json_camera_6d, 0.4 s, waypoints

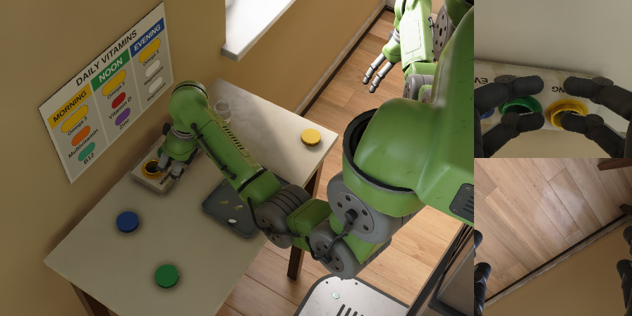R 451 -233 1616, 0 61 80, -93 30 -23, 126, tips 18 -74 147, 18 74 147, -18 74 147, -18 -74 147. L -145 16 1351, -18 51 84, -45 72 -54, 15, tips 18 16 131, 18 -16 131, -18 -15 131, -18 15 130. Base. Camera 1144, 0 -60 -80
{"right": {"position": [0.451, -0.233, 1.616], "rotation": [0.376, 0.738, -0.561, -0.927, 0.300, -0.227], "gripper": 0.126, "thumb": [0.018, -0.074, 0.147], "index": [0.018, 0.074, 0.147], "middle": [-0.018, 0.074, 0.147], "ring": [-0.018, -0.074, 0.147]}, "left": {"position": [-0.145, 0.016, 1.351], "rotation": [0.875, 0.474, -0.097, -0.447, 0.716, -0.536], "gripper": 0.015, "thumb": [0.018, 0.016, 0.131], "index": [0.018, -0.016, 0.131], "middle": [-0.018, -0.015, 0.131], "ring": [-0.018, 0.015, 0.130]}, "base": [0.000, 0.000, 0.000]}

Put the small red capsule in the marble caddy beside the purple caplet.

{"right": {"position": [0.451, -0.233, 1.616], "rotation": [0.376, 0.738, -0.560, -0.927, 0.300, -0.227], "gripper": 0.126, "thumb": [0.018, -0.074, 0.147], "index": [0.018, 0.074, 0.147], "middle": [-0.018, 0.074, 0.147], "ring": [-0.018, -0.074, 0.147]}, "left": {"position": [0.006, 0.054, 1.348], "rotation": [0.898, 0.408, -0.163, -0.427, 0.722, -0.545], "gripper": 0.015, "thumb": [0.018, 0.016, 0.131], "index": [0.018, -0.016, 0.131], "middle": [-0.018, -0.015, 0.130], "ring": [-0.018, 0.015, 0.130]}, "base": [0.000, 0.000, 0.000]}
